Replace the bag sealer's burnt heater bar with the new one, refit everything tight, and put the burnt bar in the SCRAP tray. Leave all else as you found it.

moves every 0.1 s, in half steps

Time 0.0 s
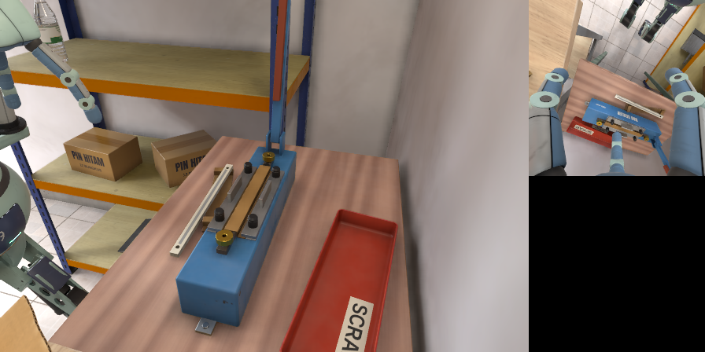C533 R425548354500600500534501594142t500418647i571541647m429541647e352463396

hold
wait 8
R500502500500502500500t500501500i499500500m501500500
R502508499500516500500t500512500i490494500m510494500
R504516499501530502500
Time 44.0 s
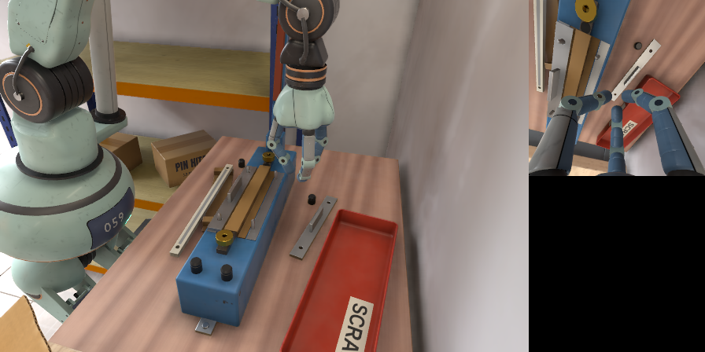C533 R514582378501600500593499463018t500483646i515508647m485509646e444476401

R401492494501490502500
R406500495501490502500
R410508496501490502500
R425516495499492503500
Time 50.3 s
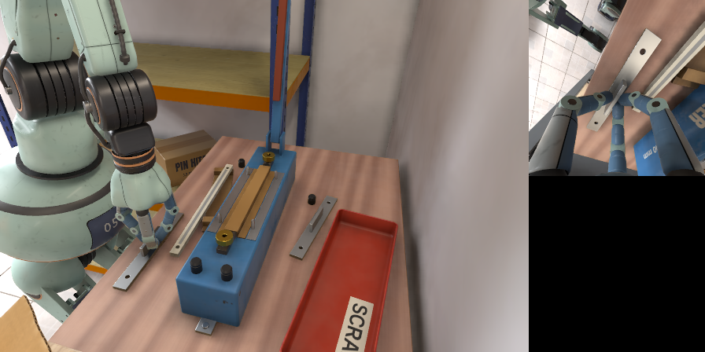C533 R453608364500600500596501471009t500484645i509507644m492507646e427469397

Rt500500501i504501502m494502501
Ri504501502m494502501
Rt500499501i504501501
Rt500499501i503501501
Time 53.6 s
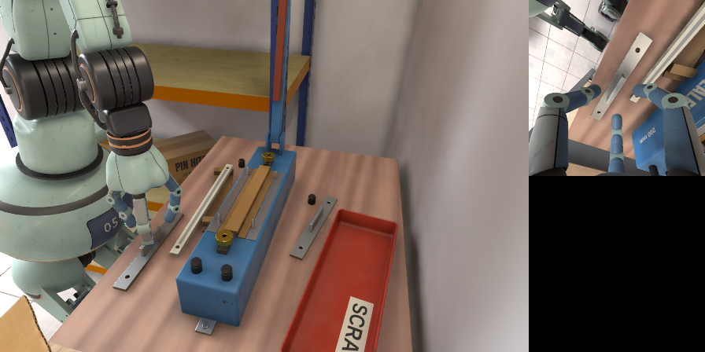C533 R453601364500600500596501471055t500465647i530518648m469518648e422466403

hold
hold
R500478500t500497494i498499486m502499486
R503456501t500501490
R515440506t500503488i499499489m501499489
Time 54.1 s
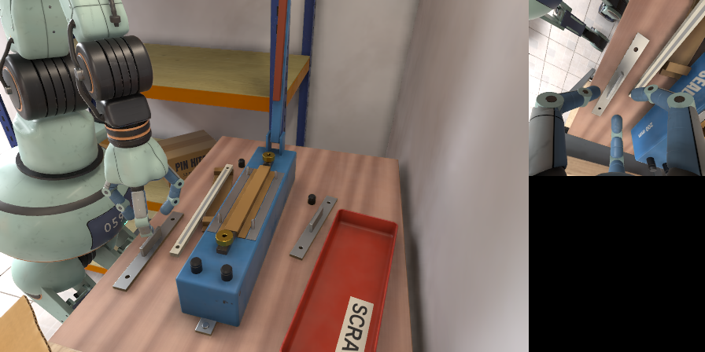C533 R453598364500600500596501471048t500465643i527516640m473516640e418465406

R532436508t500509493i495497498m505497498
R559452514t500496502i501500499m500500499
R580474518t500497499
R589490521t500498497
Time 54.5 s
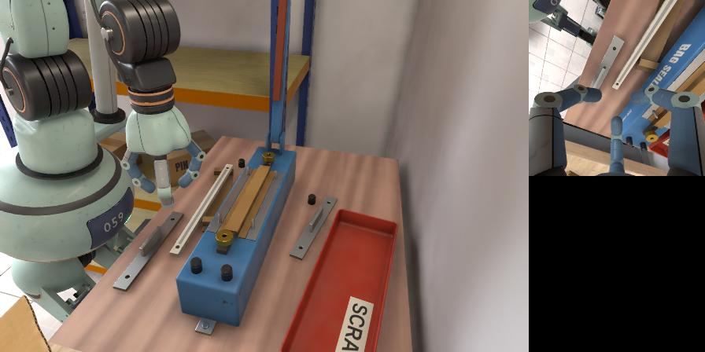C533 R465586367499600500596501471046t500467636i526515633m474515633e416464409

R591498521
R592500523
R589502521
R585506521
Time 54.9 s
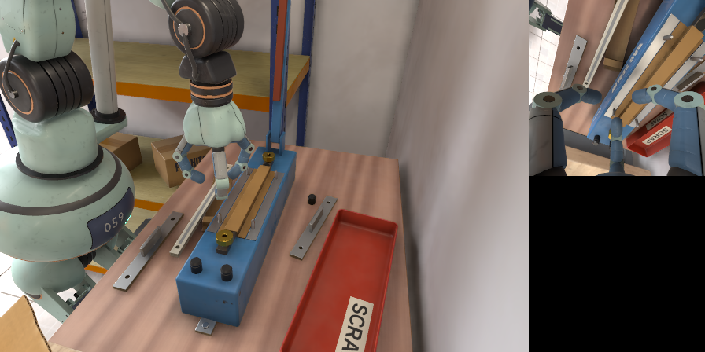C533 R485586372499600500596501471047t500469633i527515633m473515633e426467404

R578512519
R559522512
R536530507
R516520503
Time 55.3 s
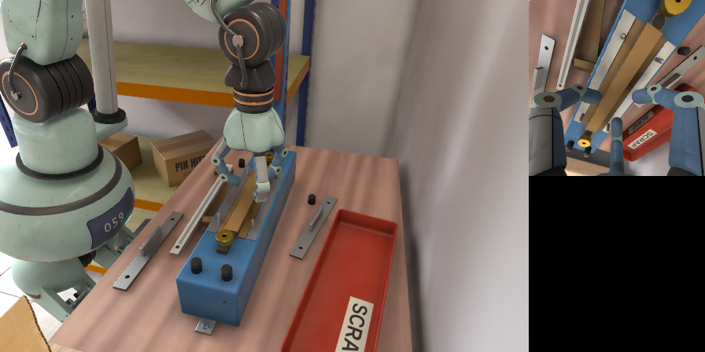C533 R497589374499600500596501471047t500469633i527515633m473515633e436472401

hold
R498500501
hold
hold
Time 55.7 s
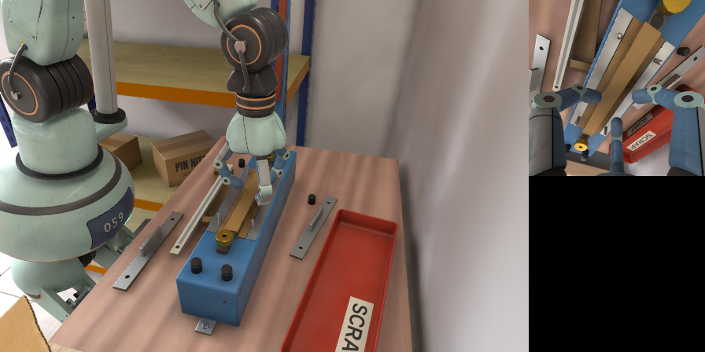C533 R498591375500600500596500471047t500469633i527515633m473515633e437472401

hold
R502512499
R502524499
R500526500
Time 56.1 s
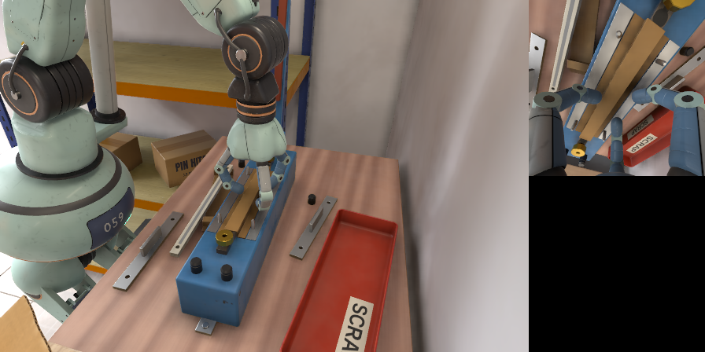C533 R498594375499600500596501471047t500469633i527515633m473515633e438473400

R500518500499498498500
R500510500
R498504501500500500500
hold
R500500500
Rt500504500i495498500m504498500
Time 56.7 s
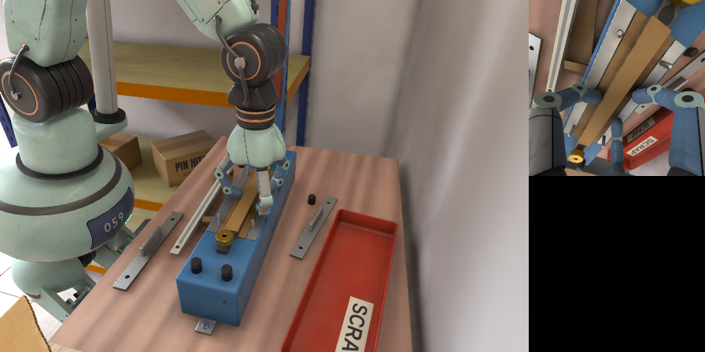C533 R498596375500600500596500472046t500469633i527515633m473515633e439473399

hold
Ri495498500m504497500
Rt500501500i496497500m504497500
R500500500i496497500m504497500
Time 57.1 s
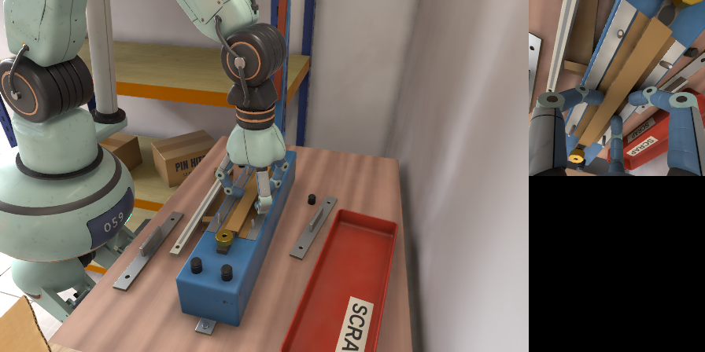C533 R498596375500600500596500472037t500472633i522513633m478512633e439473399

Ri496497500m504498500
Ri495497500m504498500
Ri495498500m504498500
Ri495498500m504498500
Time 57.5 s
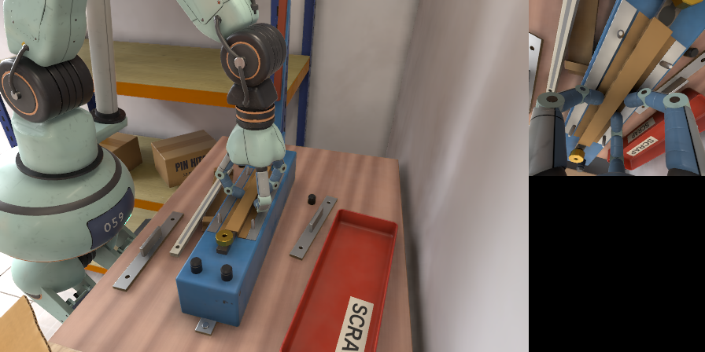C533 R498596375500600500596500472030t500472633i517510633m482510633e439473400

Ri495497500m504498500
Ri496497500m504498500
Ri495497500m504497500
Ri500500499m504497500
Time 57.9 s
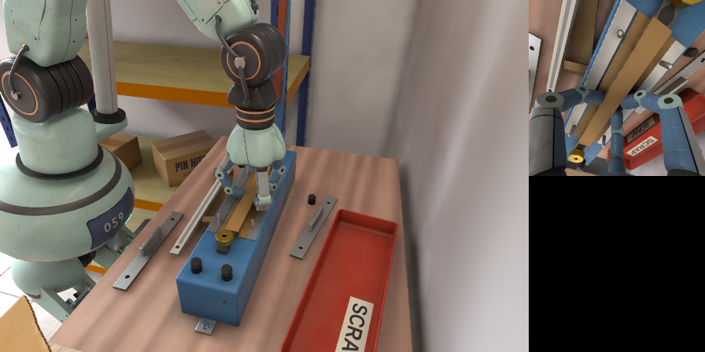C533 R498596375500600500596500472022t500472633i512507633m487508633e439473400

Rt500496501m505497500
Rm505497499
Ri501500500m505497499
Rm505497499
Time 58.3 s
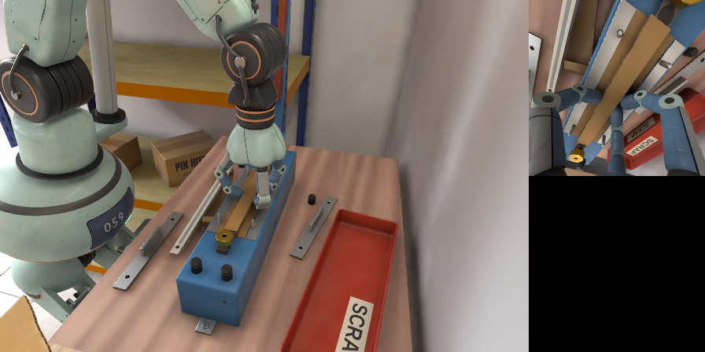C533 R498596375500600500596500472021t500469633i512508632m491505633e439473400

Rm505497499
Rt500501500i497498498m503498497
Rt500504499i493496496m505496494
Rt500507497i491494493m508494491
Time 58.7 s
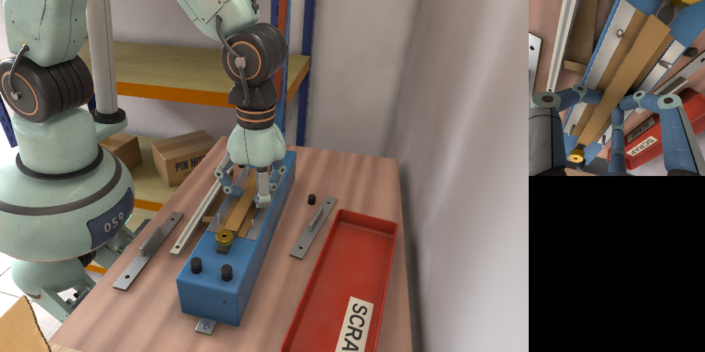C533 R498596375500600500596500472017t500469633i510506631m495505632e439473399

Ri493496495m507494493
Rt500506497m507494494
hold
hold
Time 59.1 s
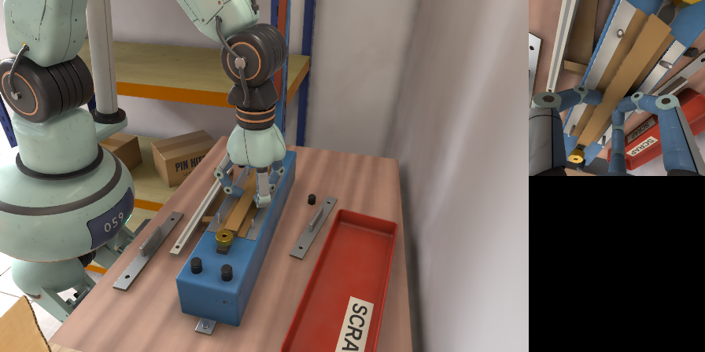C533 R498596375500600500596500472015t500471632i508505630m496505631e439473399

R498492501
R498484501
R500482500
R500480500
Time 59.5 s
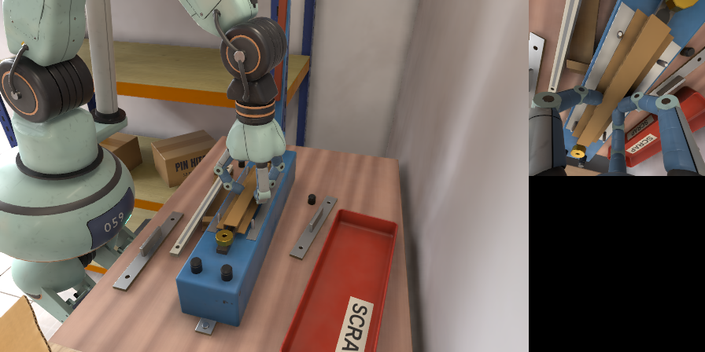C533 R498594375500600500596500472015t500471632i508505630m496505631e438472400

R500470500
R498464501
R500476500
hold
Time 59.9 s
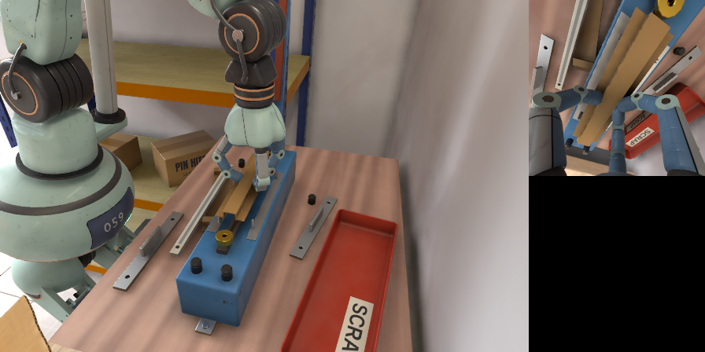C533 R498587375500600500596500472014t500471632i509505630m496505631e435471402

hold
hold
R524490509
R550482519500498500500
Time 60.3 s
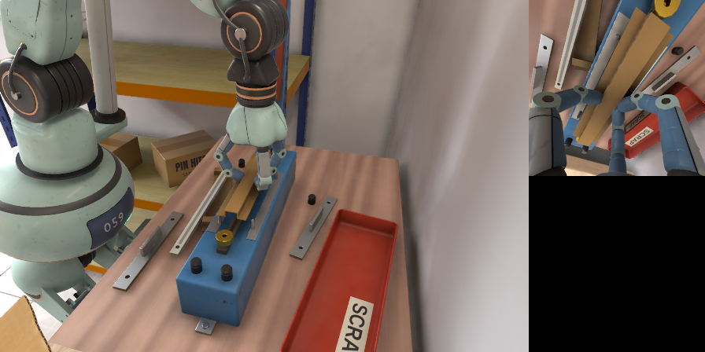C533 R500587375500600500596500472014t500471632i509505630m496505631e435471401

R572490533
R583506542500500500500
R590522549500502500500
R586530552500504500500
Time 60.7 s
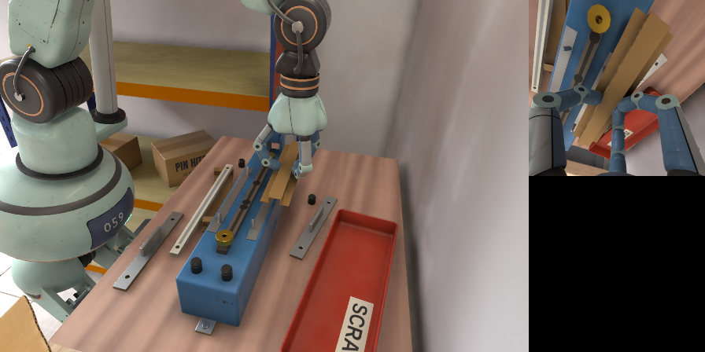C533 R517587384499600500596501472014t500471632i509505630m496505631e447477402

R583534555
R582536557501504497500
R581534562
R581530560501502497500
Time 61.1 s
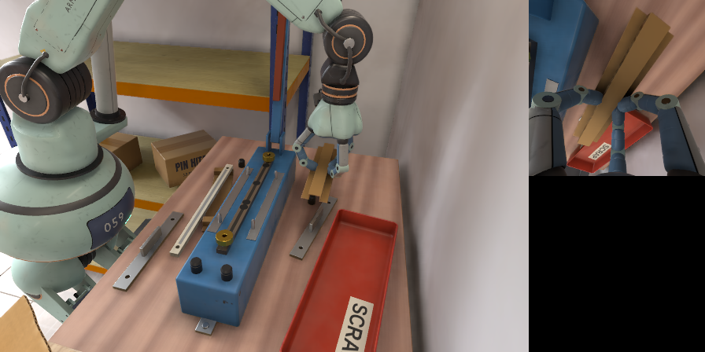C533 R536595396499600500595501470014t500471632i509505630m496505631e461487404

R585530554
R586534545
R583544530500496500500
R574552514500494500500
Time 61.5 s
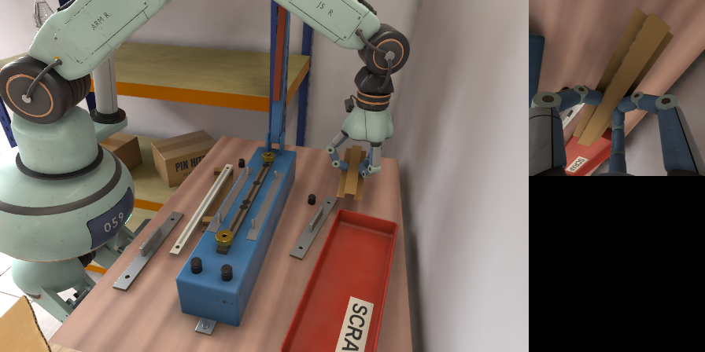C533 R554603405499600500595501470014t500471632i509505630m496505631e476503408

R549554503
R521550499501498497500
R506538498
R501524497
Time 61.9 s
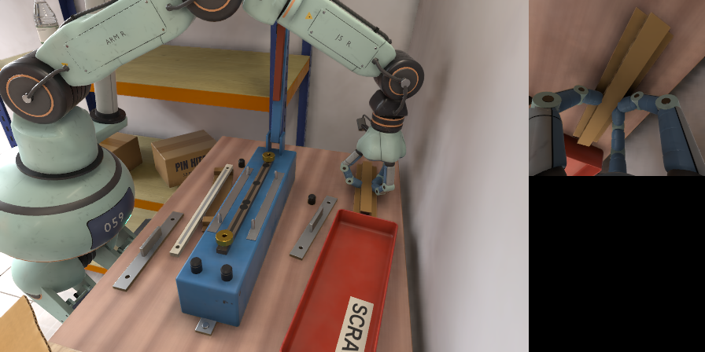C533 R561613406499600500596501472014t500471632i509505630m496505631e482513409

R500510500499500498500
hold
R500500500
hold
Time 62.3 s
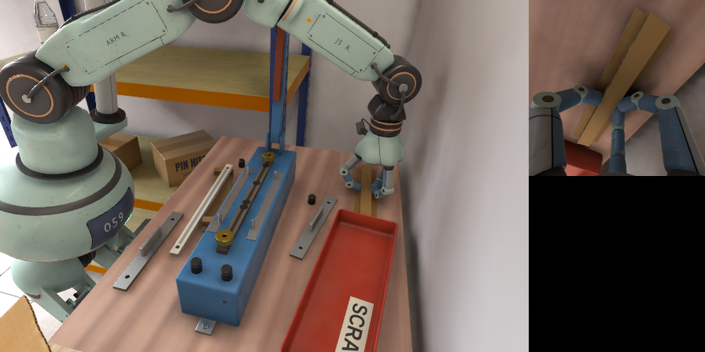C533 R561615406500600500596500472014t500471632i509505630m496505631e482514409

Rt500504499i495497497m505495495
Rt500501500i498499499m502498499
R500498500t500499501i501501500m499501500
Rt500497504i503502500m497502500
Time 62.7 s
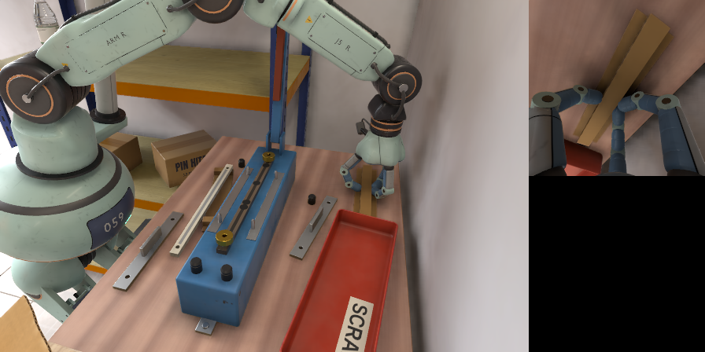C533 R561615406500600500596500472016t500470633i509505630m495505632e482514409

Rt500496507i505503500m496503500
Rt500495506i513507501m483508500
Rt500493505i512507502m482508501
Rt500493502i509505502
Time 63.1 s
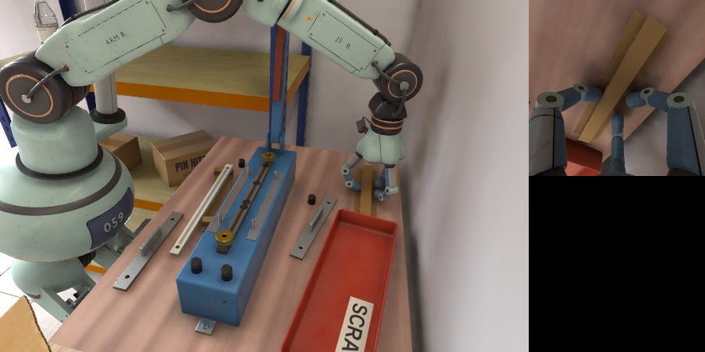C533 R561614406500600500596500472038t500467638i521512632m480513632e482513409

R498506501t500494500
R494506500t500496499i502501501
R490502501t500496499
R492500502t500496500
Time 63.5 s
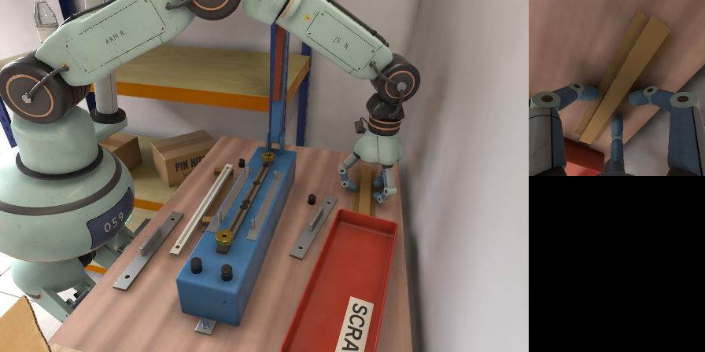C533 R560614406500600500596500472045t500464636i523514633m476515632e482512409

hold
Rt500501501
Rt500505498m500499500
R500498500t500508496
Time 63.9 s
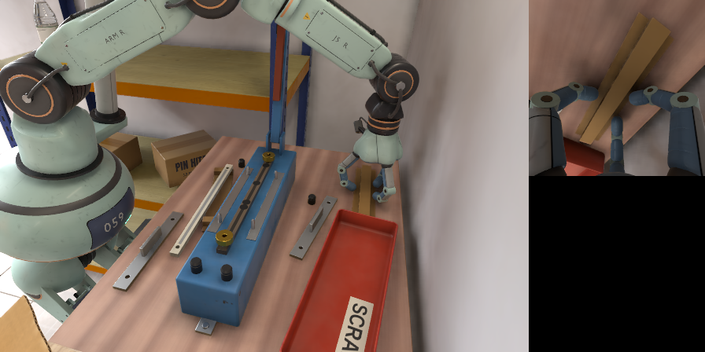C533 R560614406500600500596500472045t500465635i524514633m475514632e482512409

R500482500t500509496
R500462500t500506498
R500454500
R498458501
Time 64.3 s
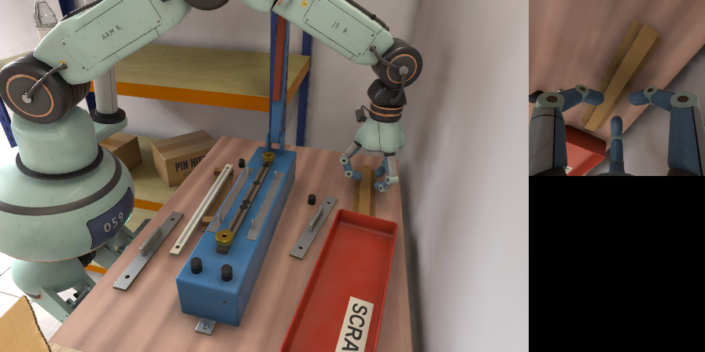C533 R560606406500600500596500472040t500472632i524514633m476514632e480509409

R500474500
hold
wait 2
Ri501500500
Rt500494506i506504506m495503506
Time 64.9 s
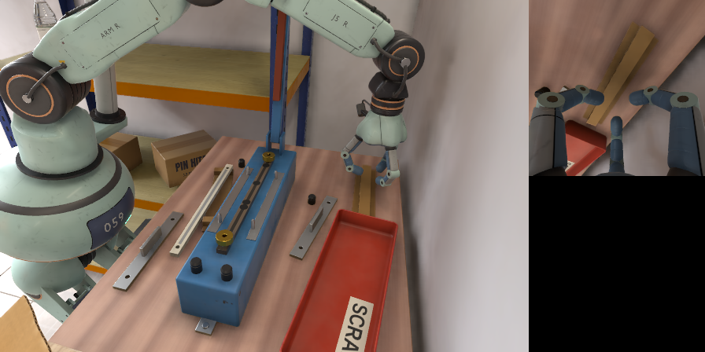C533 R560604406500600500596500472040t500472632i524514633m476514632e479508409

Rt500477514i520512514m480512514
Rt500461514i532518514m469518514
Rt500459508i536520508m465521508
Rt500470500i528516500m472516500
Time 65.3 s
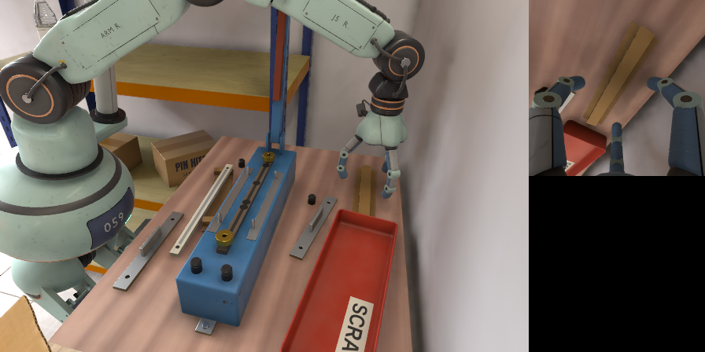C533 R560604406500600500596500472113t500434649i555532649m445532648e479508409

Rt500484498m484509498
hold
hold
Ri501501500
